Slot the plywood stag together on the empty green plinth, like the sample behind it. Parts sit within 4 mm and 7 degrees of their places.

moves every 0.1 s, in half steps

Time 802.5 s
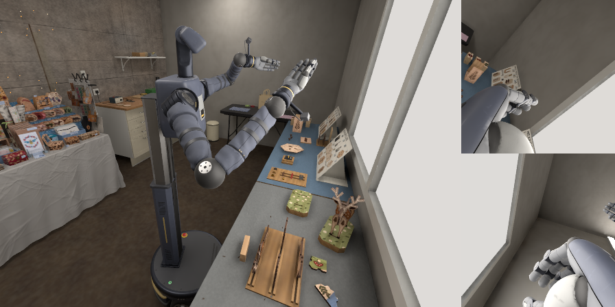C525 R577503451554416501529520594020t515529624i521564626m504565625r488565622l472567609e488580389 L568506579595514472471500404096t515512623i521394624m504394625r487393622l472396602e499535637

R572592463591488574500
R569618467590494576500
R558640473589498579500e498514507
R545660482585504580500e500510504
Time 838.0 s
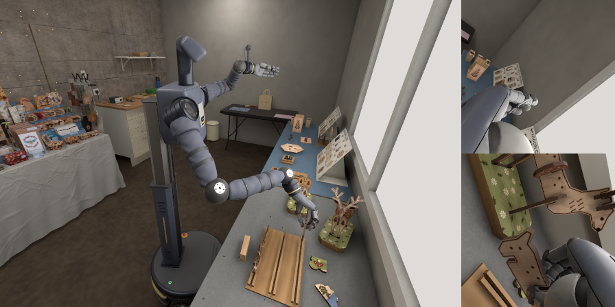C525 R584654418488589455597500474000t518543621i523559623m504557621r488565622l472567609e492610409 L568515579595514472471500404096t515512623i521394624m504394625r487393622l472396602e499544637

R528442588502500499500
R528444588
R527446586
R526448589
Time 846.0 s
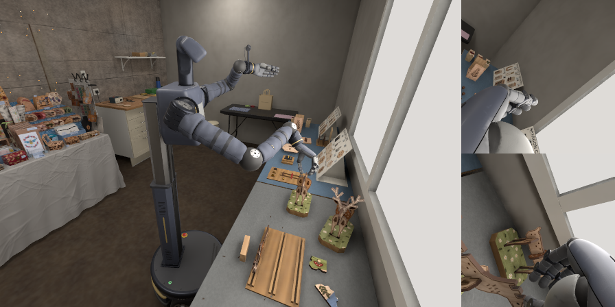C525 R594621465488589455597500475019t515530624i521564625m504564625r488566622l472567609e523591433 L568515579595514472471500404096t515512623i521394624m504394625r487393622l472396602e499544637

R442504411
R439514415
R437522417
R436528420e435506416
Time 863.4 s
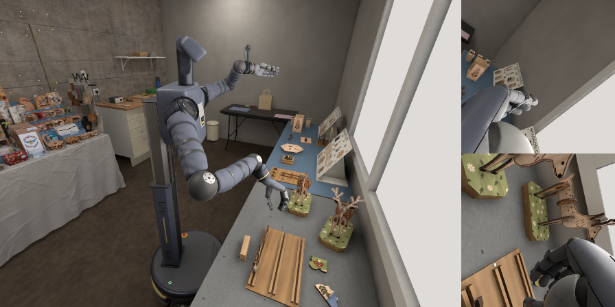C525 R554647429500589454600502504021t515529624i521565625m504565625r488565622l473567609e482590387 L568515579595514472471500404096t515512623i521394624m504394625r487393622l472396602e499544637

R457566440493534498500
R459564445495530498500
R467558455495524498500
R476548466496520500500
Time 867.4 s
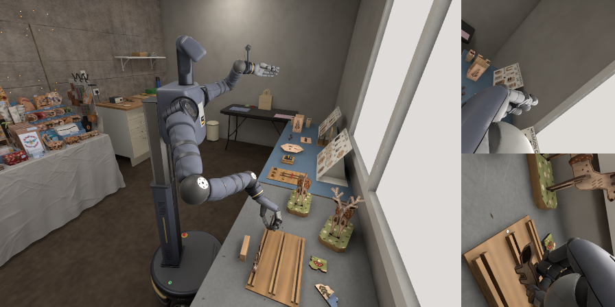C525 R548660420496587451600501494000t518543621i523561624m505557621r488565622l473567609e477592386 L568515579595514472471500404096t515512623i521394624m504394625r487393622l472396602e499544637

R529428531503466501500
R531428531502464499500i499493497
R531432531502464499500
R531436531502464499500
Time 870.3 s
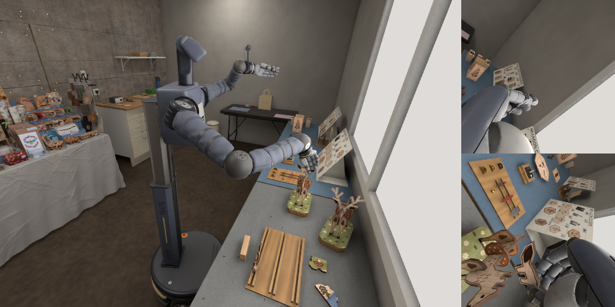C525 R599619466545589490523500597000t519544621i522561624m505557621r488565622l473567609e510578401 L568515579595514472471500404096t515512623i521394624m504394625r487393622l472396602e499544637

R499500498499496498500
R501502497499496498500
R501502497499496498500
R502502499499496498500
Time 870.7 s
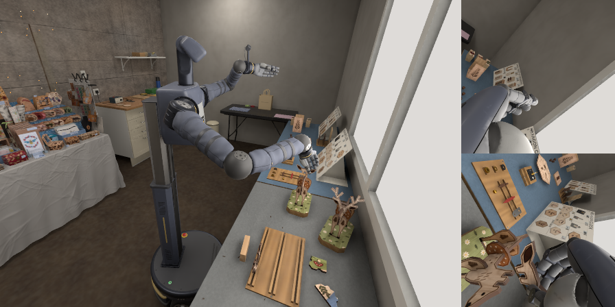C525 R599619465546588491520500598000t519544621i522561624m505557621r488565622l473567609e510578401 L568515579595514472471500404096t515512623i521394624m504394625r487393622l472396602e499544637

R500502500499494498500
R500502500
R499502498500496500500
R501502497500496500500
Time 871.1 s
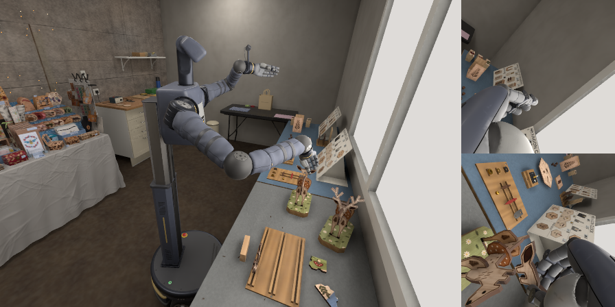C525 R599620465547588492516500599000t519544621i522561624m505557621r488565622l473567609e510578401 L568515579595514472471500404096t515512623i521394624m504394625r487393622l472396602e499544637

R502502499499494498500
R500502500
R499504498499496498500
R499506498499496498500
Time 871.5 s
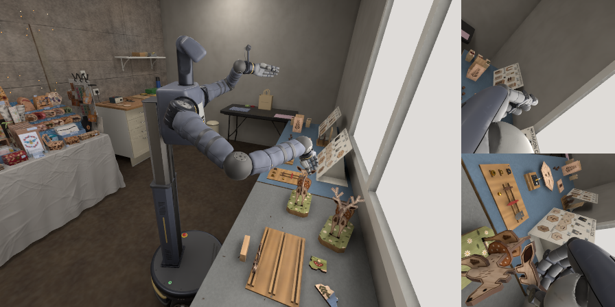C525 R599620465549587493513500599000t519544621i522561624m505557621r488565622l473567609e510579401 L568515579595514472471500404096t515512623i521394624m504394625r487393622l472396602e499544637

R501508497500496500500
R500510500500496500500
R500510500
R500510500
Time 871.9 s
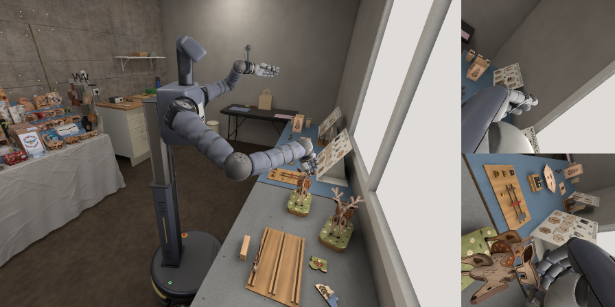C525 R599622465549587494511500599000t519544621i522561624m505557621r488565622l473567609e510580401 L568515579595514472471500404096t515512623i521394624m504394625r487393622l472396602e499544637

R500510500
R498510501
R500510500
R500508500499500498500
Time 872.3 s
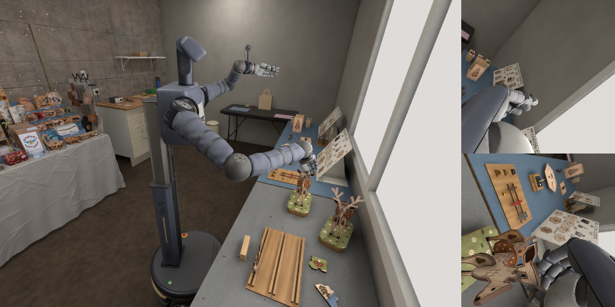C525 R600624465549587494511500599000t518544621i522561624m505557621r488565622l473567609e509581401 L568515579595514472471500404096t515512623i521394624m504394625r487393622l472396602e499544637

R498510501499500496500
R496512501498500494500
R496514501495500493500
R496514501495500493500
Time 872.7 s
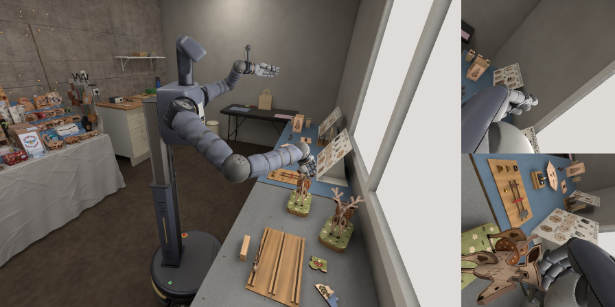C525 R599626465553584492511502599000t519544621i522561624m505557622r488565622l473567609e508582401 L568515579595514472471500404096t515512623i521394624m504394625r487393622l472396602e499544637

R496512501497500493500e493498492
R496510501498500494500
hold
hold
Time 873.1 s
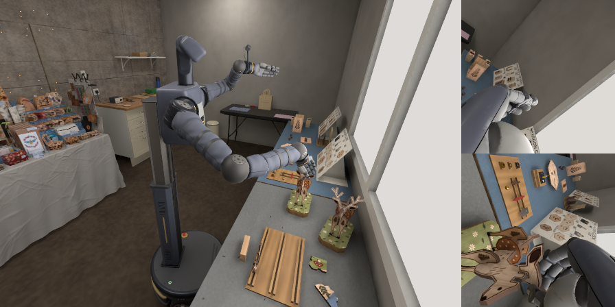C525 R599626465556582491511503599000t519544621i522561624m505557622r488565622l473567609e508581400 L568515579595514472471500404096t515512623i521394624m504394625r487393622l472396602e499544637

Rt500516492
R500504500t500508497i500496499m500496498
R502500499t500499500i500501500m500501500
R500494500501502502500t500498500i500502500m500502500r500502500l500502500
R499486503502506506500r500501500l500501500
R497480503504508509500l500499500
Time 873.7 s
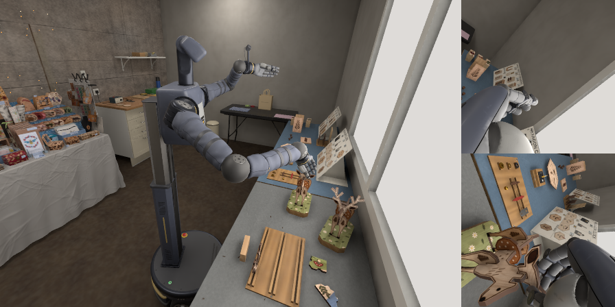C525 R599625466554584491513502599004t519542621i522563624m505559622r487566622l472568609e508581400 L568515579595514472471500404096t515512623i521394624m504394625r487393622l472396602e499544637

R496480506505510513500l500499500
R496484506506514515500i500499500
R496486506505516517500i500498500m500499500
R497488508505514517500i500496500
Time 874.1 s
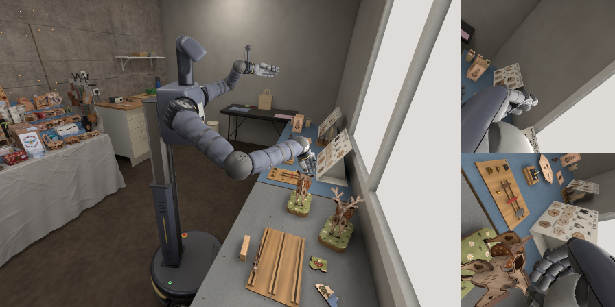C525 R598622467544589489522501598004t519542621i522562624m505559622r487566622l472567609e510579401 L568515579595514472471500404096t515512623i521394624m504394625r487393622l472396602e499544637

R497490508507514517500t498494502i500499501m500502502r500499500
R496490506507514517500t497491503i499502501m500504503
R495492504504514516500t497490503m499505503
R498492505503512514500t498492502i499503501m499504502
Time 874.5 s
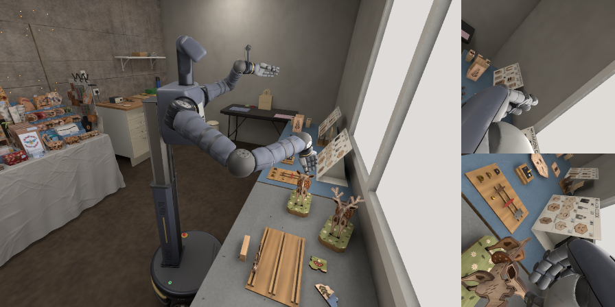C525 R596620468531594489532500595013t516534623i521563625m504562624r488565622l472567609e512577403 L568515579595514472471500404096t515512623i521394624m504394625r487393622l472396602e499544637

R498496505504510511500
R499496503
R499500498501502502500m500501500
R499500498
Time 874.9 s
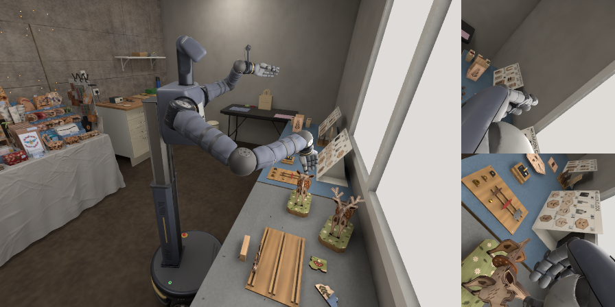C525 R596620469526596490537500593020t515530624i521564626m504564625r488565622l472567609e513577404 L568515579595514472471500404096t515512623i521394624m504394625r487393622l472396602e499544637

hold
Rt506507500i500496500m500506500r500506500l500508500
Rt506508500r501506500l501509500
Rt505509500i500496500m501505500r501506500l501509500
Rt502506500i500495500m500506500r500506500l500507500
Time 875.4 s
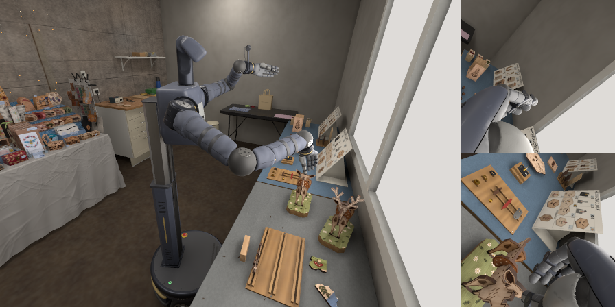C525 R596620469526596490536500593014t521537625i521561626m504570625r488571622l473576609e513577404 L568515579595514472471500404096t515512623i521394624m504394625r487393622l472396602e499544637

Ri500495500m500506500r499507500l500506500
Ri500494499m500506500r499507500l500505500
Ri500494498m500507500r500506500l500503500
hold
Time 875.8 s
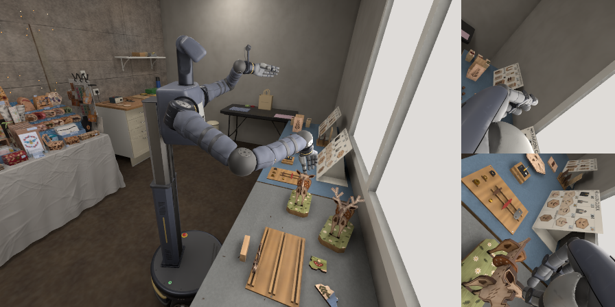C525 R596620469526596490536500593011t521540625i521554625m504577625r487579622l473582609e513577404 L568515579595514472471500404096t515512623i521394624m504394625r487393622l472396602e499544637

hold
hold
hold
R500506500
R500510500
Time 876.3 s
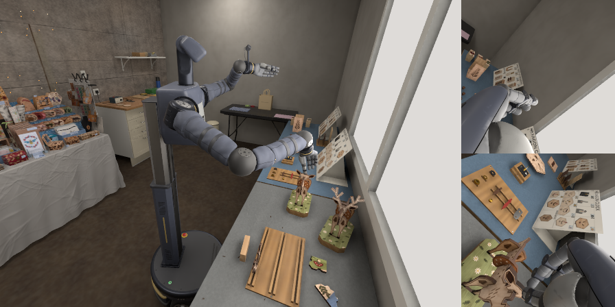C525 R596620469526596490537500593012t521540625i521553624m504581625r488581622l473582609e513577404 L568515579595514472471500404096t515512623i521394624m504394625r487393622l472396602e499544637

R497512499
R496508500
R496510500t500501499
R498512501t500500499i499498500
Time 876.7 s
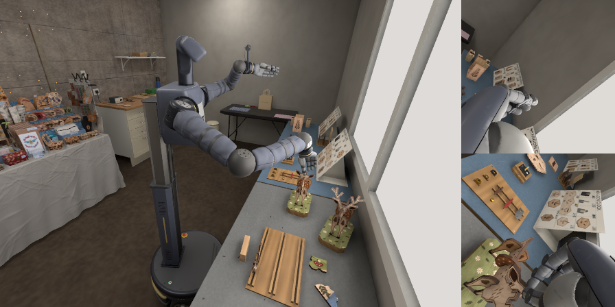C525 R595622469526596490537500593012t521539625i521553624m504581625r488581622l473582609e513578404 L568515579595514472471500404096t515512623i521394624m504394625r487393622l472396602e499544637

R500516500t500499499i499497499
R502518499t501501499i499496499
R502518499t501504498i500497499
R500516500t502510497
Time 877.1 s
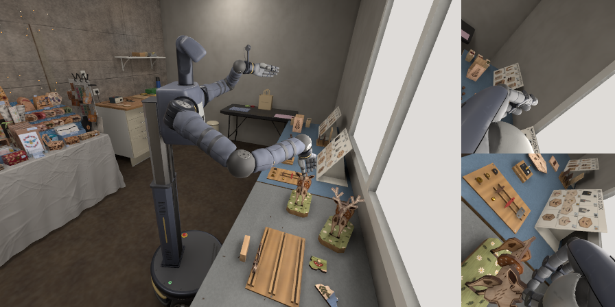C525 R595624469526596490536500593013t521538624i520551624m504581625r488581622l473582609e513579404 L568515579595514472471500404096t515512623i521394624m504394625r487393622l472396602e499544637

R499512498t502514495i501499500
hold
Rt501502501i501500500
Rt501502501i500500499
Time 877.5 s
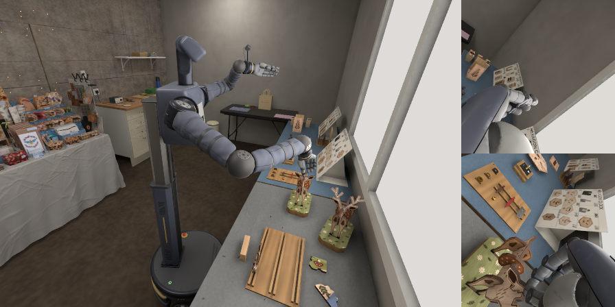C525 R595624469526596490537500593010t521542623i521553625m504581625r488581622l473582609e512579404 L567515579595514472471500404096t515512623i521394624m504394625r487393622l472396602e499544637

R500506500t494488501i500513501m500484500r500484500l499487500
R500494500t492484500i500513500m500486500
R501476497t491482500i499513501m500487500r500489500
R497460493500506500500t496491500i500504500r500496499l501495500
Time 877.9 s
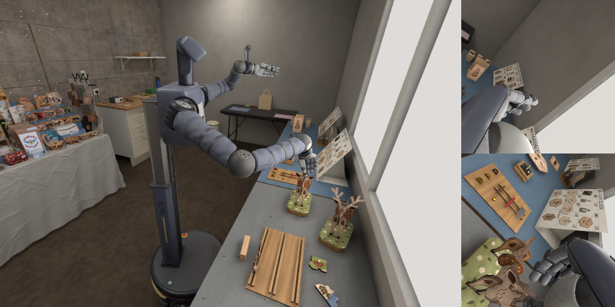C525 R595622468526596490536500593023t514528624i521565625m504567625r488566622l472570609e513578404 L568515579595514472471500404096t515512623i521394624m504394625r487393622l472396602e499544637

R485458484500512500500t501500500i500500501l501497500
R473466470503516501500t502504500i500498500
R465478454503518501500e463482454
R453494435503524501500
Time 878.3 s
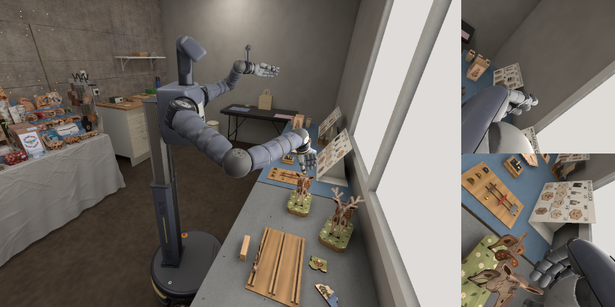C525 R590616462524596488546499589022t515528624i521565626m504565626r488565621l473567610e508575397 L568515579595514472471500404096t515512623i521394624m504394625r487393622l472396602e499544637

R444502423503530501500
R438510419503534501500
R438514419503536501500
R440518418501538504500
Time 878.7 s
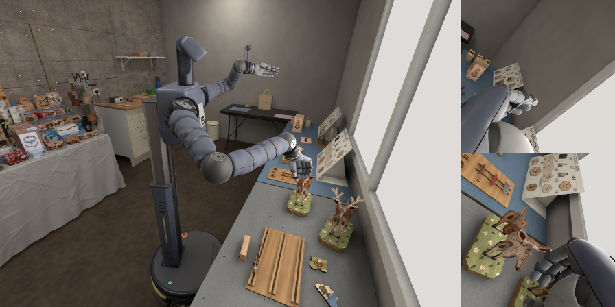C525 R578617445520597485567498575021t515529624i521565625m504565626r488565621l473567610e491572384 L568515579595514472471500404096t515512623i521394624m504394625r487393622l472396602e499544637

R441520420501538504500
R442522424503536501500
R444522423503536501500
R444522423503538503500
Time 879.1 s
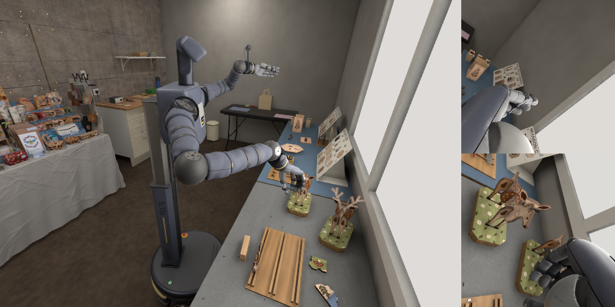C525 R565622428514597482584498554021t515529624i521565625m504565626r488565621l473567610e474568376 L568515579595514472471500404096t515512623i521394624m504394625r487393622l472396602e499544637

R445524425503538503500
R445526425503536501500
R444528423501536502500
R444532423501538504500
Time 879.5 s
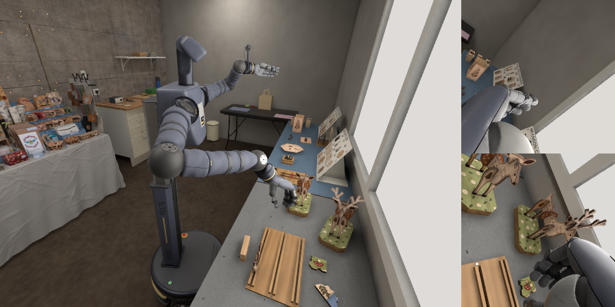C525 R553627412508598480596498528021t515529624i521565625m504565626r488565621l473567610e460560372 L568515579595514472471500404096t515512623i521394624m504394625r487393622l472396602e499544637

R444534423503538503500
R442538422503538501500
R442540422503536501500
R445546425503534501500
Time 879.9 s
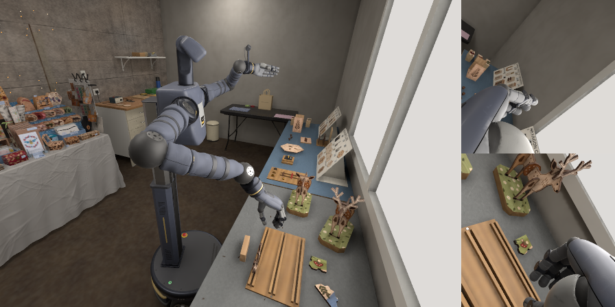C525 R540635395501598482600499501021t515529624i521565625m504565626r488565621l473567610e450552372 L568515579595514472471500404096t515512623i521394624m504394625r487393622l472396602e499544637

R451550429501532502500
R460550443501526502500
R471550460501520502500
R483542479500512500500
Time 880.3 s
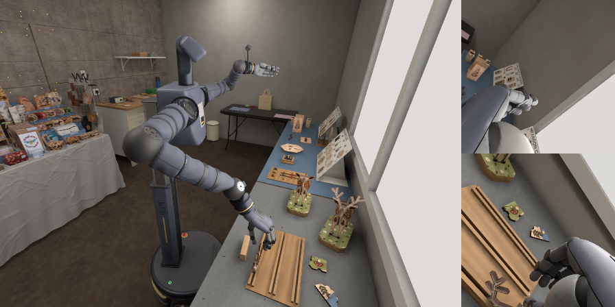C525 R531646382497598483598500481021t515529624i521565625m504565626r488565621l473567610e448550372 L568515579595514472471500404096t515512623i521394624m504394625r487393622l472396602e499544637

R493532492500506500500
R498518501
R500506500
hold
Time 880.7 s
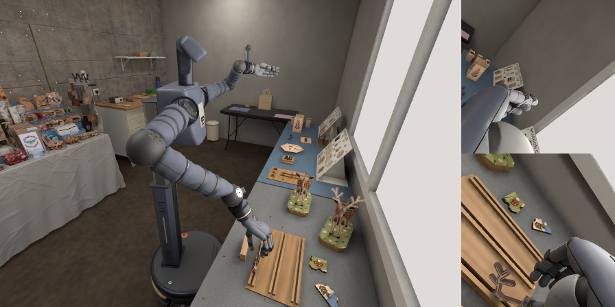C525 R530651381496598483598500479021t515529624i521565625m504565626r488565621l473567610e449552372 L568515579595514472471500404096t515512623i521394624m504394625r487393622l472396602e499544637

hold
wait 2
R501514502
R501532502
R500546500
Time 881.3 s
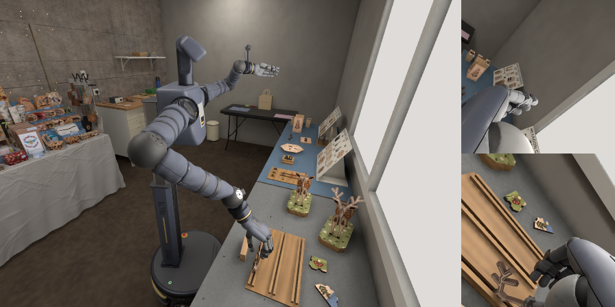C525 R530654382496598483598500479021t515529624i521565625m504565626r488565621l473567610e451554372 L568515579595514472471500404096t515512623i521394624m504394625r487393622l472396602e499544637

R499552498
R498558501
R498558501
R500552500
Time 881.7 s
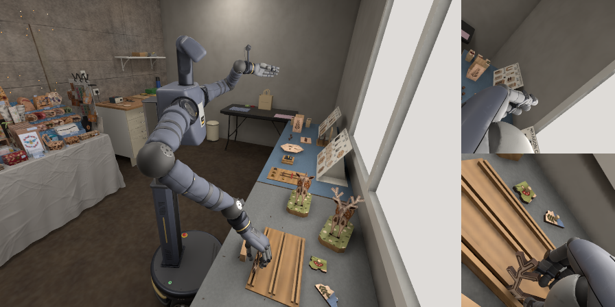C525 R530666382496598483598500479021t515529624i521565625m504565626r488565621l473567610e455561372 L568515579595514472471500404096t515512623i521394624m504394625r487393622l472396602e499544637

R500544500
R498532501
R500522500
R500510500
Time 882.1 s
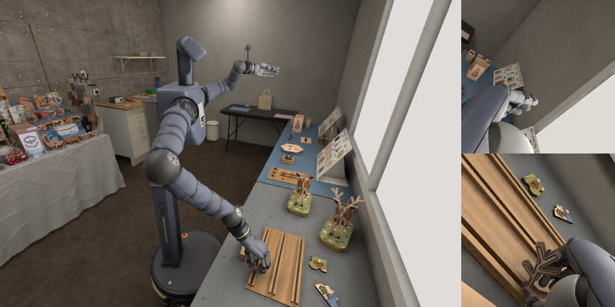C525 R530673381496598483598500479021t515529624i521565625m504565626r488565621l473567610e457566373 L568515579595514472471500404096t515512623i521394624m504394625r487393622l472396602e499544637

hold
hold
hold
Rt501511499i501493499m500492497r500507500l501509500
Rt503517496i501491497m500491496
